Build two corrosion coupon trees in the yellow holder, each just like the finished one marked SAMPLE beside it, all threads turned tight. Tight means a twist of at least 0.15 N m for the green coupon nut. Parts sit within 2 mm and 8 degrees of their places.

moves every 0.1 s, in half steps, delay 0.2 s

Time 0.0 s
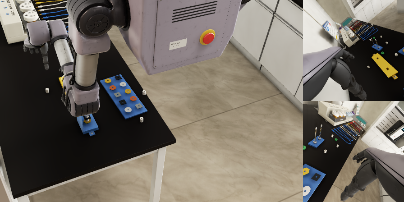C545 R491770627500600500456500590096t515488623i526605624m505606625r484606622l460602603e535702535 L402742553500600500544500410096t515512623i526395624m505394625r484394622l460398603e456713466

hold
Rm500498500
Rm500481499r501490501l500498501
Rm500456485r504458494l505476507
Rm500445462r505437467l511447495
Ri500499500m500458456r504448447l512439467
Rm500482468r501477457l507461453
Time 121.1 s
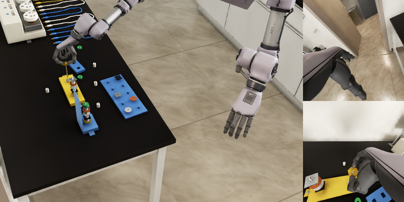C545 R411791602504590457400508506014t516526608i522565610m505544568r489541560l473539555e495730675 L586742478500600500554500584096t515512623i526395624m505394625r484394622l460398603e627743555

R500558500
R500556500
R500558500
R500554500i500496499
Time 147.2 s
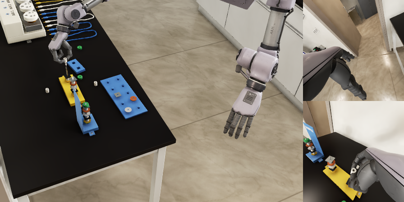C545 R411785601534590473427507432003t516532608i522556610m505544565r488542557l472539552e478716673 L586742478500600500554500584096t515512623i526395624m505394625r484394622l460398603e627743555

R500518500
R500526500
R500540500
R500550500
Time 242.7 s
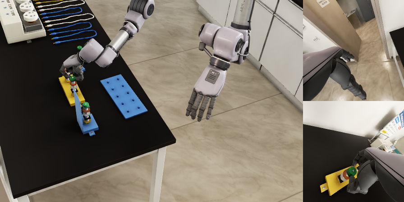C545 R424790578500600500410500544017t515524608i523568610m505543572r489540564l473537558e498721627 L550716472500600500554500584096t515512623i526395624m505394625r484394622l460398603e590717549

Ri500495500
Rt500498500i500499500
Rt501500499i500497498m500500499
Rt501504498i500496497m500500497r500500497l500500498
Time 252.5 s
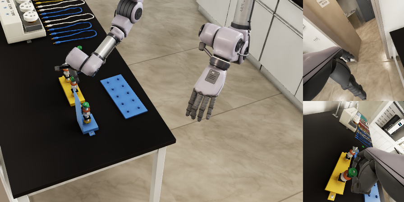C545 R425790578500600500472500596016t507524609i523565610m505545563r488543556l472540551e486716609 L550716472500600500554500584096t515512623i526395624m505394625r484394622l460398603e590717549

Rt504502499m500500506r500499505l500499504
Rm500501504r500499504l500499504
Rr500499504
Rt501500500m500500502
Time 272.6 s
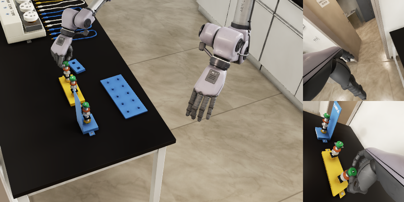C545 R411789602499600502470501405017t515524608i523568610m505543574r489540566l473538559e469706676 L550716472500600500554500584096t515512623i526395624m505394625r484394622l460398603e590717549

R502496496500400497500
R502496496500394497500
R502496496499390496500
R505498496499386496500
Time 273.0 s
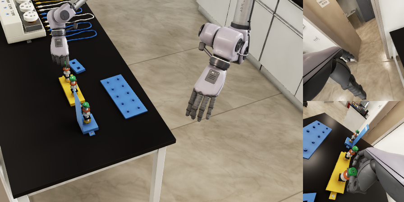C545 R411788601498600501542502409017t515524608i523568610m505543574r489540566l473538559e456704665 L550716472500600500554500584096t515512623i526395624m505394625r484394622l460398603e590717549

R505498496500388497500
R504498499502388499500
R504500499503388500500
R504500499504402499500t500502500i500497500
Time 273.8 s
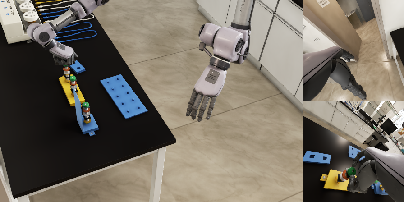C545 R412788601499600499599501516011t515527609i522564610m505543574r489540566l473538559e452706626 L550716472500600500554500584096t515512623i526395624m505394625r484394622l460398603e590717549

Rt501500499i500497498m500500499l500500499
Rt501503498i500496497m500500497r500500497l500500497
Rt501506498i500495497
Rm500500497r500500497
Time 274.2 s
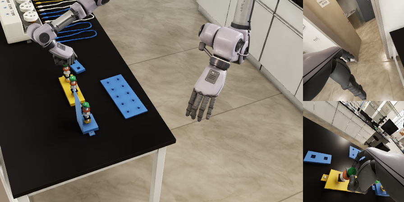C545 R412789601500600500599500516011t516527608i522562609m505544573r489540565l473538558e452706625 L550716472500600500554500584096t515512623i526395624m505394625r484394622l460398603e590717549

R500498500500514500500t500507498i499494498m500500497r500500497l500500498
R499500498500556500500m500500497l500500498
R496500501500594500500m500500497r500500497l500500498
R496500501500608500500i499493498m500500497r500501497l500500498
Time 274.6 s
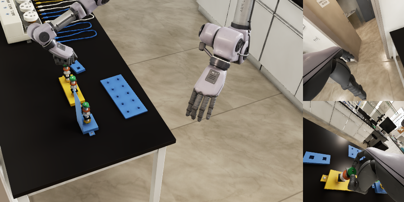C545 R412789601499600500600501498010t514528608i522562609m505544569r489540561l473538555e452706630 L550715471500600500554500584096t515512623i526395624m505394625r484394622l460398603e591717549

R497500500497612500500t502506498m500500497l500501498
R497500500497612500500
R497500503497612500500t503507498m500500497r500501498l500501498
R498500501496612501500
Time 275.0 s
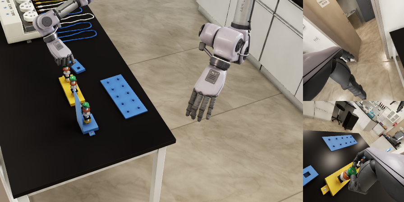C545 R411789601499600502567502425010t514528608i522561610m505544566r488541558l473538553e454705655 L550716472500600500554500584096t515512623i526395624m505394625r484394622l460398603e591717549

R500502503496610501500
R501502504497600500500m500501499r500501499l500501499
R500500503498592501500
R501500502497588503500
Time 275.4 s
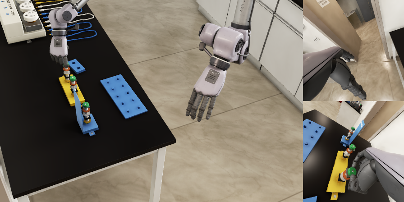C545 R411789601501600502493502400010t515528608i522561610m505544563r488542556l472539551e463704673 L550716472500600500554500584096t515512623i526395624m505394625r484394622l460398603e591717549

R503500500497586503500
R503500500500586503500
R500500500500590503500
R501502502500596503500
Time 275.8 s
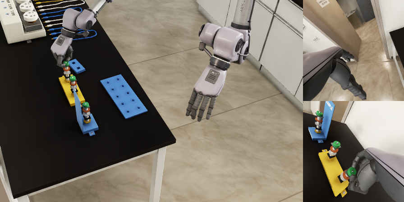C545 R411789602501600501428502430010t515528608i522561610m505545563r488543556l472540551e478710674 L550716472500600500554500584096t515512623i526395624m505394625r484394622l460398603e591717549

R503502500500602503500
R503502500501610502500
R503500500501610502500
R503500500501612502500
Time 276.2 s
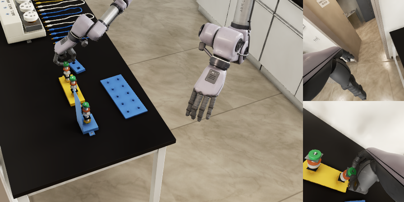C545 R411789603501600499400501501010t515528608i522561610m505545563r488543556l472540551e489717663 L550716472500600500554500584096t515512623i526395624m505394625r484394622l460398603e590717549

R503500500503612500500
R504500499503612500500
R503500497503612500500
R505500496504612499500t502505498i500494497
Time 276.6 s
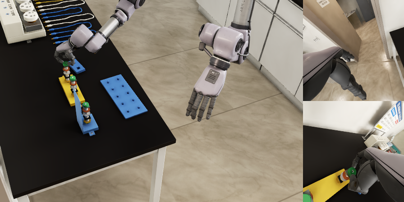C545 R411789603500600498426501567010t515528608i522561610m505545563r488543556l472540551e487721643 L550716472500600500554500584096t515512623i526395624m505394625r484394622l460398603e590717549

R503500497503612497500t501502499i500498499
R503500497502606499500t500499500i500501500
R502498499502538499500
R500496500502452499500t500499500i500501500
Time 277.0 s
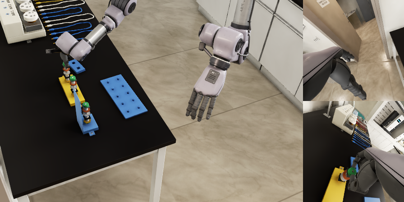C545 R412789602499600499498501600011t515527608i522562610m505545563r488543556l472540551e475717625 L550716472500600500554500584096t515512623i526395624m505394625r484394622l460398603e590717549

R504500505502406499500t500499500i500501500
R500498503502392499500t500497500i500502500
R496498501500390500500t500494500i500506500m500499502r500499502l500499502
R496498501500390503500t501497500m500499506r500499505l500499504
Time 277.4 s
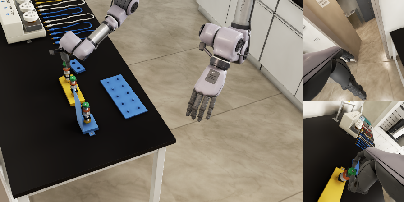C545 R412788603501600500446501584014t515526608i522564610m505545563r488543556l472540551e484720635 L550716472500600500554500584096t515512623i526395624m505394625r484394622l460398603e591717549

R497500500500390503500t501500500m500498507r500497506l500499504
R496500498498392501500m500499507r500498506l500499505
R496500498497394500500t500502500i500500499m500500505r500499505l500499504
R497498500497394500500m500501504l500499504
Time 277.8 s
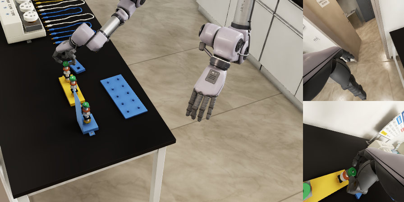C545 R411788602501600501402500518018t515523608i523569610m505543570r489540562l473538556e490719655 L550716472500600500554500584096t515512623i526395624m505394625r484394622l460398603e591717549

R499498498498394501500r500500502
R497498497498400501500
R497498497497404500500r500500501
R497498497497408500500
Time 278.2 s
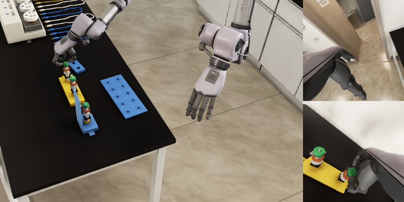C545 R411788602500600502417501444017t515524608i523569609m505543574r489540565l473537559e484713671 L550716472500600500554500584096t515512623i526395624m505394625r484394622l460398603e591717549

R499498498499412498500
R500500497499414498500
R499498496499412498500
R499498496500410497500
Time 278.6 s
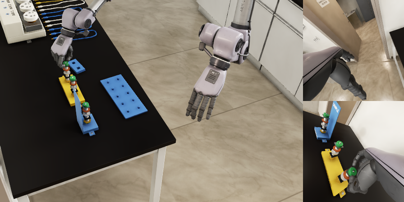C545 R411789602499600501471501404017t515524608i523569609m505544574r489540566l473537560e469706676 L550716472500600500554500584096t515512623i526395624m505394625r484394622l460398603e590717549

R501496494500400497500
R502496493497392497500
R502498496497392497500
R504500499500390497500
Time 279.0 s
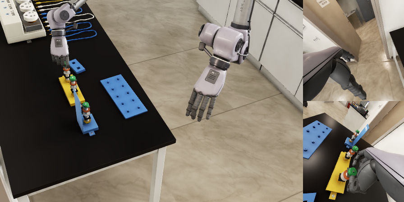C545 R411789601498600501542501409017t515524608i523569609m505544574r489540566l473537560e456704665 L550716472500600500554500584096t515512623i526395624m505394625r484394622l460398603e590717549

R506500498502392499500
R505500496503420497500t500503500i500497500
R503500497503464497500t500504500i499496500
Rt500504500i499496500
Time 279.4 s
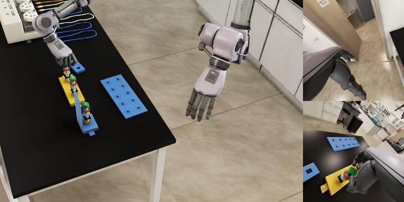C545 R412789601499600499592501460016t515525608i523568609m505544574r489540566l473537560e452706642 L550715472500600500554500584096t515512623i526395624m505394625r484394622l460398603e590717549

Ri499496500
Rt500502500i499495500
R499500498t500498500i500499500
Rt501501499i500498499m500500499r500500499l500500499
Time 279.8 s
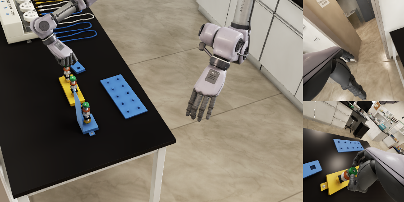C545 R412789601499600500593501464011t515528608i522564610m505544574r489540566l473537560e451706640 L550716472500600500554500584096t515512623i526395624m505394625r484394622l460398603e590717549

Rt501504498i500497498m500500497r500500497l500500497
Rt501506498i500496498
R500500500500528500500t501507498i500494498m500500497r500500497
R497502500500572500500m500500497r500500497l500500498
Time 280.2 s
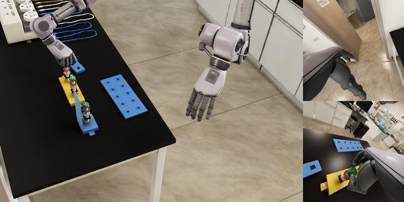C545 R412789601499600500593501464010t516528608i522563609m505544572r489540564l473537557e451706640 L550716472500600500554500584096t515512623i526395624m505394625r484394622l460398603e590717549

R495502504500600500500i500494498m500500497l500500498
R497500503498606501500m500500497r500500497l500500498
R498500501497608500500m500500497r500501497l500500498
R500502503497610500500t501506498i500493497m500500497l500501498
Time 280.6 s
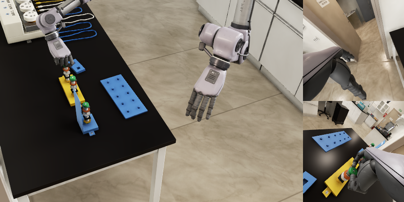C545 R411789601499600502544502410009t515529608i522563609m505544568r489540560l473537555e455705660 L550716472500600500554500584096t515512623i526395624m505394625r484394622l460398603e591717549

R498502504498602501500m500500497r500501498l500501498
R501500502498596501500
R501500502497588503500m500501498r500501498l500501498
R501500502497586503500
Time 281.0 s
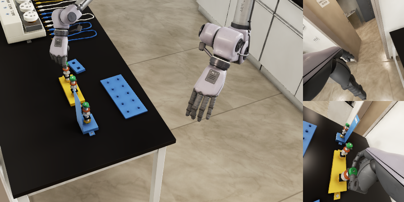C545 R411789601501600502479502402009t515529608i522562609m505544564r488541558l473538553e466705674 L550716472500600500554500584096t515512623i526395624m505394625r484394622l460398603e591717549

R501500502500586503500
R501500502500590503500
R501500502500596503500
R501502502501598502500
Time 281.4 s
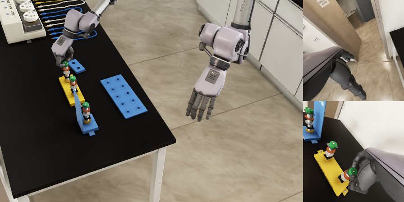C545 R411789602502600501424502435010t515529608i522562609m505545563r488542556l472539551e481712673 L550716472500600500554500584096t515512623i526395624m505394625r484394622l460398603e590717549

R501502502501606502500
R503500500501608502500
R504500502503608503500
R504500502504610502500
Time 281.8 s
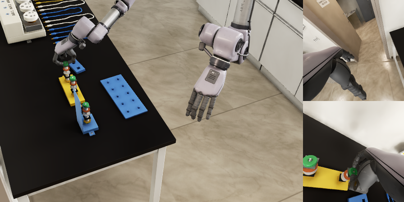C545 R411789602502600499400502506010t515529608i522562609m505545563r488542556l472539551e490718659 L550716472500600500554500584096t515512623i526395624m505394625r484394622l460398603e590717549

R503500500503610500500
R503500500502610499500
R504500499502610499500
R504500499503610497500t501503499i500496498l500501500
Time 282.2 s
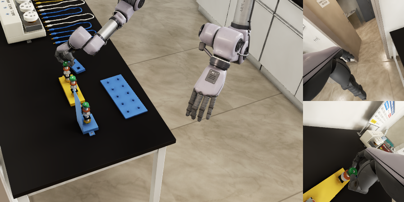C545 R412789603500600498436502577010t515529608i522562609m505545563r488542556l472539551e486721639 L550716472500600500554500584096t515512623i526395624m505394625r484394622l460398603e590717549

R503500497503608497500t500501500i500499500l500501500
R502498499504568499500t500499500i500501500l500499500
R500498503503484500500l500499500
R501498504502418499500t500499500i500501500
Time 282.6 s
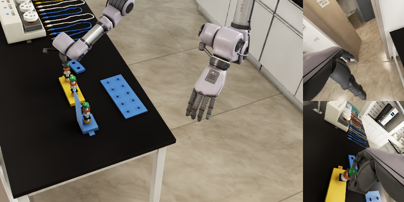C545 R412789602499600499500501600011t514528608i522563610m505545563r488542556l472540551e474717625 L550716472500600500554500584096t515512623i526395624m505394625r484394622l460398603e590717549

R501498504502396499500t500499500i500501500
R496498501500390500500t500496500i500504500
R494498502498392501500
R497498503498390501500t500498500i500504500m500499504r500499504l500499503
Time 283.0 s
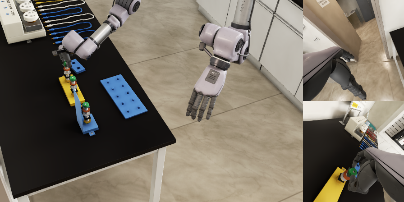C545 R412788603501600500436501577014t514526608i523565609m505545563r488542556l473539551e485720638 L550716472500600500554500584096t515512623i526395624m505394625r484394622l460398603e591717549

R496498501498392501500t501500500m500499507r500498506l500499505
R496500498498392501500m500498507r500498506
R496500498498392501500m500500506r500499506l500499505
R497498497498392501500m500500504l500500504
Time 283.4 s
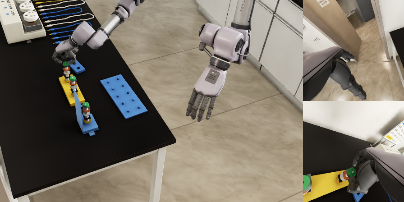C545 R411789602501600501400501497017t515524608i523569610m505543570r489540562l473538556e490719658 L550716472500600500554500584096t515512623i526395624m505394625r484394622l460398603e591717549

R497496497496398501500m500501503l500500503
R497498497497400500500
R496498498497406500500r500500501
R497498497497412500500
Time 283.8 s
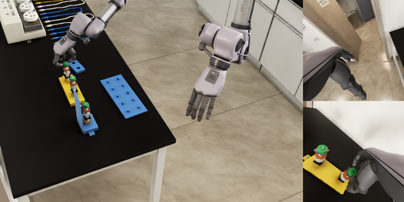C545 R411789602501600502424502435017t515524608i523569610m505544574r489540565l473538559e482712672 L550716472500600500554500584096t515512623i526395624m505394625r484394622l460398603e591717549

R500498497499414498500
R500498497499414498500
R499496496499410498500
R501496494499400498500
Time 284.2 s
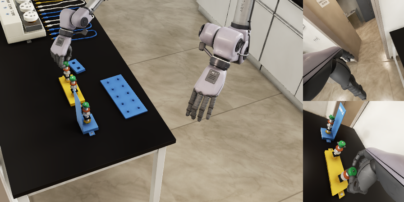C545 R411789602500600502487502401017t515524608i523569610m505544574r489540566l473538559e467705675 L550716472500600500554500584096t515512623i526395624m505394625r484394622l460398603e590717549

R502496493499394498500
R503496495499392498500
R505498496500392497500
R503500497500390497500
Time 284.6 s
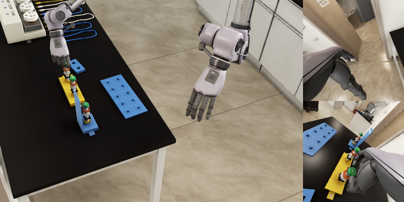C545 R411789601498600501552501415017t515524608i523569610m505544574r489540566l473538559e455704661 L550716472500600500554500584096t515512623i526395624m505394625r484394622l460398603e590717549

R503500497500404497500t500502500i500498500
R504500499502442499500t500505500i499495500
R503502500
Ri499495500
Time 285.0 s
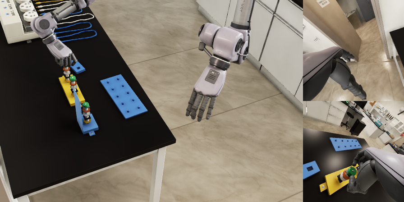C545 R412789600499600499593500463015t515526608i523567610m505544574r489540566l473538559e451706641 L550715471500600500554500584096t515512623i526395624m505394625r484394622l460398603e590717549

Rt500497500i499495500
Rt500499500i500498499
Rt501503499i500497498m500500498r500501498l500500498
Rt501507498i500497498m500500497r500500497
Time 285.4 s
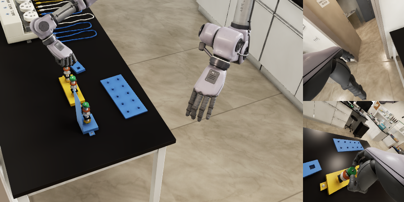C545 R412789601499600500593501464012t515525608i522562610m505544574r489540566l473538559e451706640 L550716472500600500554500584096t515512623i526395624m505394625r484394622l460398603e590717549

Ri500496498m500500497l500500497
Rt501507498i500494498m500500497r500500497
R500500500500512500500m500500497r500500497l500500498
R497500500500552500500m500500497l500500498
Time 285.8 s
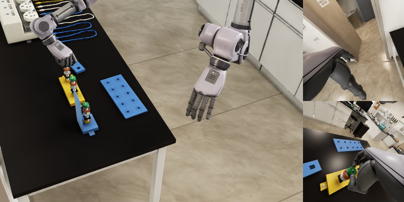C545 R412789601499600500593501464010t515528608i522562609m505544570r489540563l473538556e451706640 L550716472500600500554500584096t515512623i526395624m505394625r484394622l460398603e590717549

R494500502500590500500i499493497m500500497r500500497l500500498
R497500505500608500500m500500497l500501498
R497500503499610498500
R498502504497610500500t502507498m500500497r500501498l500501498
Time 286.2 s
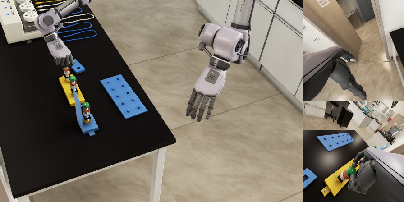C545 R411789601499600502560502420010t515528608i522562609m505544567r489540559l473538554e454705657 L550716472500600500554500584096t515512623i526395624m505394625r484394622l460398603e591717549

R498502504498606501500
R501500504498596501500
R501500502497592503500m500501498r500501498l500501499
R501500502498588504500
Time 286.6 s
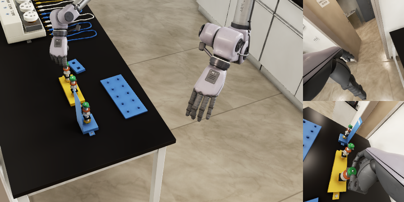C545 R410789601501600502487502401010t515528608i522562609m505544564r488541557l473539552e465705674 L550716472500600500554500584096t515512623i526395624m505394625r484394622l460398603e591717549

R501500502500586503500
R501500502500590503500
R501500502500592503500
R503500500500598503500
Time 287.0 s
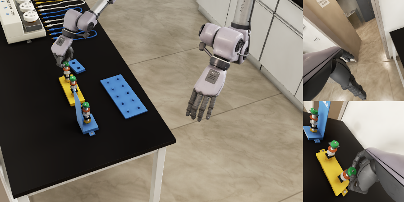C545 R410789602502600501429502430010t515528608i522562610m505545562r488542556l472540551e480711673 L550716472500600500554500584096t515512623i526395624m505394625r484394622l460398603e590717549

R503502500503602503500
R503502500503606503500
R503500500501606502500
R504500502501610502500
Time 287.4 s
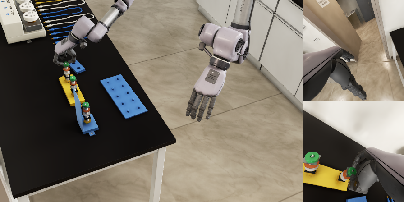C545 R411789603501600500400501509010t515528608i522562609m505545562r488542556l472540551e489718660 L550716472500600500554500584096t515512623i526395624m505394625r484394622l460398603e590717549

R503500500503608500500
R503500497503608500500
R505500496503608500500
R505500496503610497500t502505498i500495498r500501500
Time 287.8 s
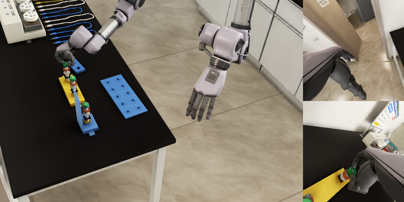C545 R412789603501600498430502571010t515528608i522562609m505545562r488542556l472540551e487721641 L550716472500600500554500584096t515512623i526395624m505394625r484394622l460398603e590717549

R503500497503608497500t501502499i500498499
R502498499503592497500t500499500i500501500r500499500
R500498500502518499500r500499500
R498498501502436499500t500499500i500501500
